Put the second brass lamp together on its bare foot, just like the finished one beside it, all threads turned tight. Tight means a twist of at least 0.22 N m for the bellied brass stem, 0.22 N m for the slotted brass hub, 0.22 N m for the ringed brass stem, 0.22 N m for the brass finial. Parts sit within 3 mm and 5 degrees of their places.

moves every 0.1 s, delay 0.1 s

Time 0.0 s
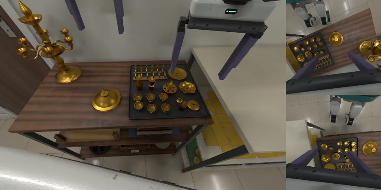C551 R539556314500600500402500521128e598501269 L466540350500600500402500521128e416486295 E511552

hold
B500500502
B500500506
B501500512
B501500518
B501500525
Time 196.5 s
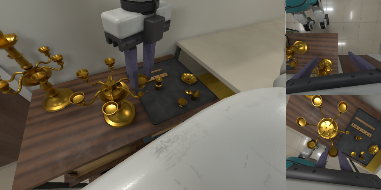C552 R498559308499600499572501569039e571500324 L394540278500600500415500448128e389486204 E468552

R500512500
R500510500
R500507500
R500504500
hold
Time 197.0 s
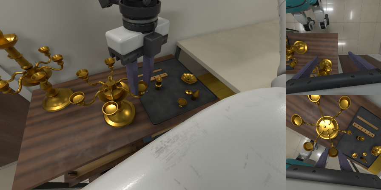C551 R498566308499600499572501569039e571503326 L394540278500600500415500448128e389486204 E468552

hold
R500499500
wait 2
R500503500
R500507500500500500514
hold
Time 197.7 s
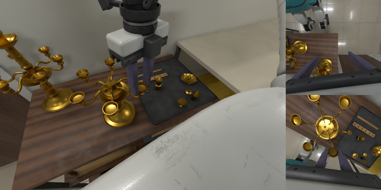C551 R498567308499600499572501569039e571503326 L394540278500600500415500448128e389486204 E468552

R500502500
hold
hold
hold
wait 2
R501487501e502492496
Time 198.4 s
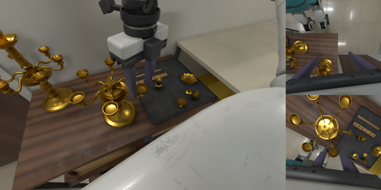C551 R498568308499600499572501569053e571504326 L394540278500600500415500448128e389486204 E468552

R503475502
R507475502
R512481504500501500500
R518487508500502500500
R522493509500502499500
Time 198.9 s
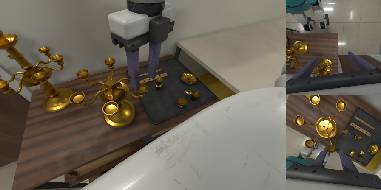C551 R501558309499600499572501569053e575501324 L394540278500600500415500448128e389486204 E468552

R526501511500502499500
R530507512500503500500
R533513513500503500500
R534518514501503499500
R534523514500503499500
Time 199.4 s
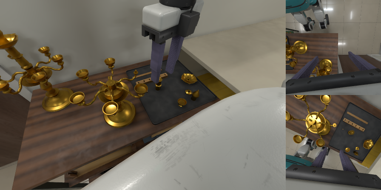C551 R516559315499600499576502565053e590509320 L394540278500600500415500448128e389486204 E468552

R534527514500503499500
R532531513500503499500
R530533512501503499500
R527535511501503500500
R524536510500502500500
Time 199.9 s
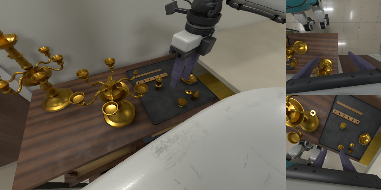C551 R534575322499600500579501561053e607524312 L394540278500600500415500448128e389486204 E468552

R521537508500501499500
R517537507501501499500
R513537505501501500500
R509536504
R505533503500501500500
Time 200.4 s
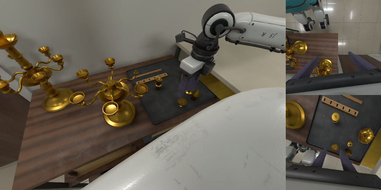C551 R545596326500600500581500559053e616533302 L394540278500600500415500448128e389486204 E468552

R502528501
R501516500
hold
hold
hold
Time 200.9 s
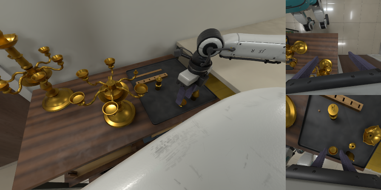C551 R546607327500600499581501558053e617535301 L394540278500600500415500448128e389486204 E468552

R500508499
R500516499
R500516499
R500511500
R500506500
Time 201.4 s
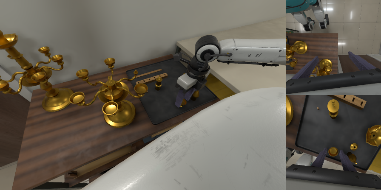C552 R546612326500600499581501558053e616535301 L394540278500600500415500448128e389486204 E468552

hold
hold
hold
R500500500501500500460
R500500500501500500460
R500500500500500500460
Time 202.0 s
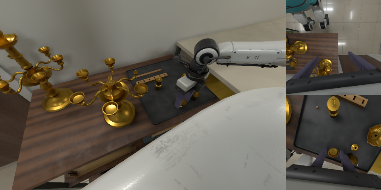C551 R546614326500600500581500558053e617535301 L394540278500600500415500448128e389486204 E468552

R500500500500500500460
hold
hold
R499493501
R496482501500499500500
R487480501499496500500
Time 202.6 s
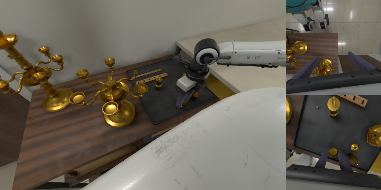C551 R546613327500600500581500558039e617535301 L394540278500600500415500448128e389486204 E468552

R473487503500493500500
R463489506500490500500
R459481506500488500500
R461468505500489500500
R466454504500491501500e469479521
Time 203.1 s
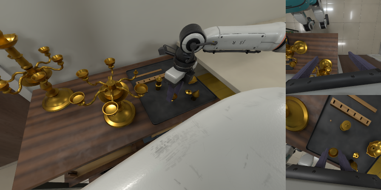C552 R534605328500600500574500568039e605530315 L394540278500600500415500448128e389486204 E468552

R470447504500492501500e474475515
R472445504500492500500e472473513
R472445504500492500500
R471444504500492500500
R472445504500492500500
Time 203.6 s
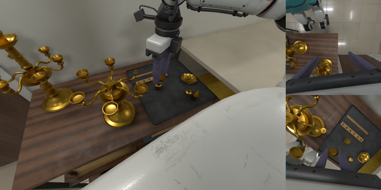C551 R514575331500600500560500580039e589517324 L394540278500600500415500448128e389486204 E468552

R472445504500492500500
R473447503500492500500
R474451503500493500500e468468496
R477463503500494500500e475467491
R481481503501495500500e482476491
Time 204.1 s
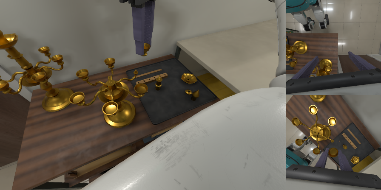C552 R499546333500600499547501588039e570502326 L394540278500600500415500448128e389486204 E468552

R487500502501496501500e490490496
R494515502e499501501
R498523501
R500525501
R500519500
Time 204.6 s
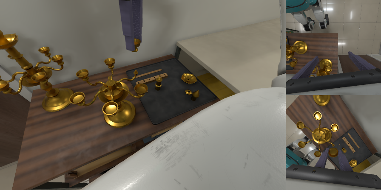C551 R493547334500600500542500591039e566497324 L394540278500600500415500448128e389486204 E468552

R500509500
hold
hold
R500514499
R500526499
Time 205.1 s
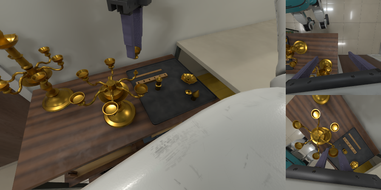C551 R493552334499600500542500591039e567500325 L394541278500600500415500448128e389486204 E468552

R501525500
R501517500
R500514499
R500512500
R500510500
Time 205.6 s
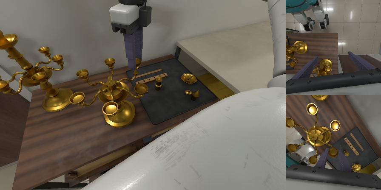C551 R493562334499600500542500591039e568504327 L394541278500600500415500448128e389486204 E468552

R500507500
R500504500
R500501500
hold
hold
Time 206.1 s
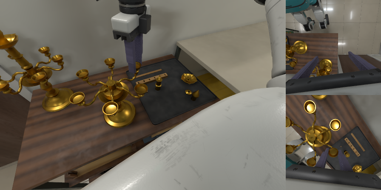C551 R493566334499600500542500591039e568506328 L394541278500600500415500448128e389486204 E468552

R500503500
R500506500500500500514
R500505500
R500502500
hold
hold
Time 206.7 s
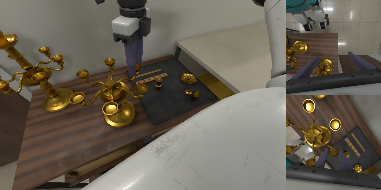C551 R493568334499600500542500591053e568506328 L394541278500600500415500448128e389486204 E468552

hold
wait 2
R501487500e500491496
R502474500
R505472501500502500500
R509478502500503500500
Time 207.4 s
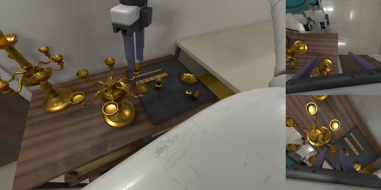C551 R494561334499600500542500591053e569503327 L394540278500600500415500448128e389486204 E468552

R514486503500505500500
R519492504500506500500
R523499504500507499500
R526505505500508499500
R529511506500509500500
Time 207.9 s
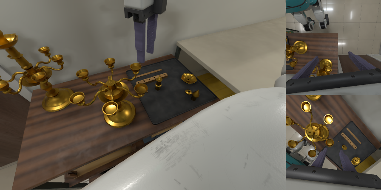C551 R504556336500600500552500585053e576503325 L394540278500600500415500448128e389486204 E468552

R532517506499510500500
R536523507499512500500
R539528507500513499493
R543534508500513499500
R545539508500514499500
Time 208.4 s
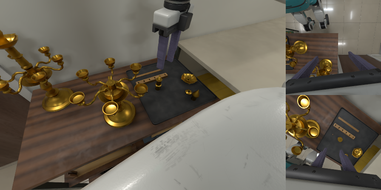C552 R521566339499600500567501574053e593513320 L394540278500600500415500448128e389486204 E468552

R545542508500514500500
R543543508500514500500
R542544508500514499500
R541545508500513499500
R538544507500512499500
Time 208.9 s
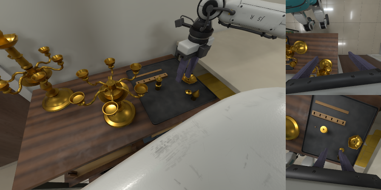C551 R545589343499600499585501553046e611529308 L394540278500600500415500448128e389486204 E468552

R533541506501510500500
R523534504501507500500
R513525502501504499500
R505514501
R502504501500501500500
